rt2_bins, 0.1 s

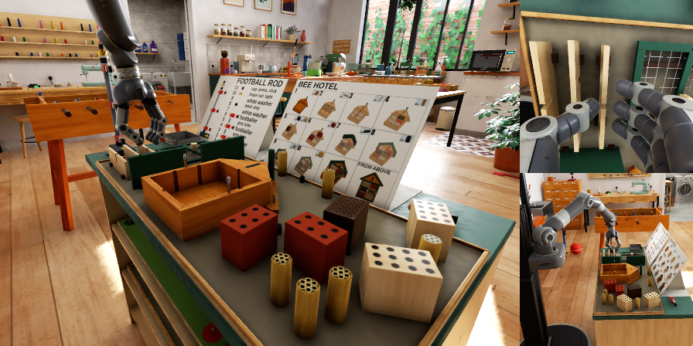R 544 508 99, 10 -2 -99, 99 -10 10, 17, tips 0 -21 175, 30 19 178, 0 19 178, -30 19 178. Camera 186 -328 309, 67 65 -36, 69 -72 0

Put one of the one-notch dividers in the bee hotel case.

0 128 128 122 128 127 128 230 128 128 128 128 128 128 128 128 128 128 128 128
